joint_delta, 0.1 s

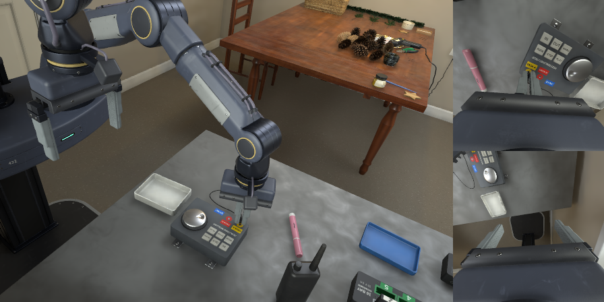R joints -34 29 -7 90 -15 72 34, 443 -51 291, 0 0 -100, 0 -100 0, 110. L joints -9 72 -17 46 -6 63 121, 658 160 56, 0 1 -100, -91 -42 -1, 5. Torso joints 512. Camera 844 -297 617, -38 69 -61, 82 56 12

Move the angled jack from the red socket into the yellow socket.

R500501500499500500499500 L503510501494501497500495
